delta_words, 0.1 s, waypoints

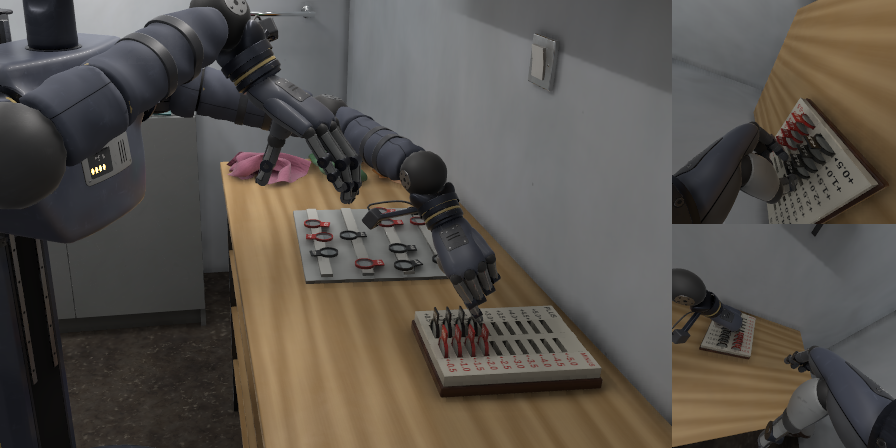R -29 313 862, 0 100 0, 95 0 -30, 96, tips 15 -12 123, 21 106 124, 4 106 125, -13 107 122, -28 104 102. L 225 555 982, 41 91 2, -11 3 99, 12, tips 15 -28 124, 15 -65 126, 6 -45 65, -10 -43 58, -22 -41 53. Base. Camera 627, 1 39 92, 100 -3 0

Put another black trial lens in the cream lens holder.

L right 0 tipleft 1 open 3t500501500i500497500m500500502r500500502l501500500 B500500499
